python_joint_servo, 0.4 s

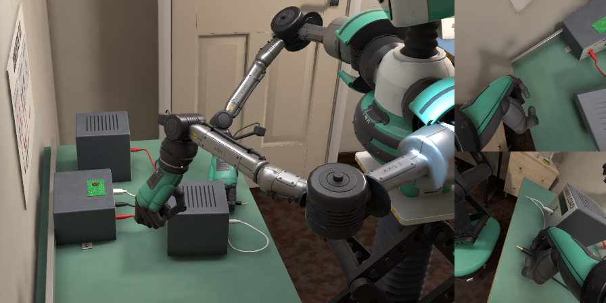R joints 82 71 -117 105 -57 37 111, 344 -230 777, -16 4 -99, 23 97 0, 10, tips 18 29 107, 18 65 108, 6 44 74, -10 40 66, -22 39 60. L joints 84 27 -81 84 64 -87 68, 546 66 955, -34 -7 -94, -92 -21 34, 10, tips 17 -29 107, 17 -65 108, 7 -44 74, -10 -40 66, -21 -39 60. Torso joints 286. Base. Camera 647 1110 1710, -18 -85 -49, -98 18 5
right.servo_j([1.436, 1.239, -2.049, 1.829, -0.993, 0.650, 1.930])
right.gripper.move(0.010)
right.move_thumb(0.018, 0.029, 0.107)
right.move_index(0.018, 0.065, 0.108)
right.move_middle(0.006, 0.044, 0.074)
right.move_ring(-0.010, 0.040, 0.066)
right.move_little(-0.022, 0.039, 0.060)
left.servo_j([1.470, 0.473, -1.414, 1.463, 1.125, -1.517, 1.195])
left.gripper.move(0.010)
left.move_thumb(0.017, -0.029, 0.107)
left.move_index(0.017, -0.065, 0.108)
left.move_middle(0.007, -0.044, 0.074)
left.move_ring(-0.010, -0.040, 0.066)
left.move_little(-0.021, -0.039, 0.060)
torso.move(0.286)
base.move(0.000, 0.000, 0.000)

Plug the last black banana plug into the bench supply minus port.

right.servo_j([1.434, 1.243, -2.049, 1.832, -0.995, 0.648, 1.929])
right.gripper.move(0.006)
right.move_thumb(0.018, 0.033, 0.107)
right.move_index(0.019, 0.060, 0.108)
right.move_ring(-0.010, 0.040, 0.065)
right.move_little(-0.021, 0.040, 0.059)
left.gripper.move(0.011)
left.move_thumb(0.017, -0.029, 0.106)
left.move_index(0.018, -0.066, 0.108)
left.move_middle(0.007, -0.044, 0.073)
left.move_little(-0.021, -0.039, 0.059)
